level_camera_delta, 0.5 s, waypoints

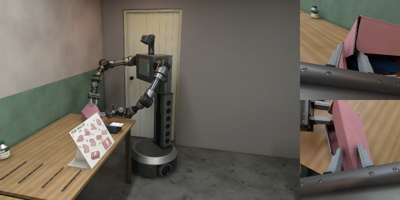R -537 660 2048, 4 78 -63, -86 -29 -42, 37. L -465 717 1931, -95 6 -31, -31 0 95, 36. Base. Camera 816, 0 28 96, 100 -1 0

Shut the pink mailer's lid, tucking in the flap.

R499505501500500501497 L542494508501542495496 B500500500
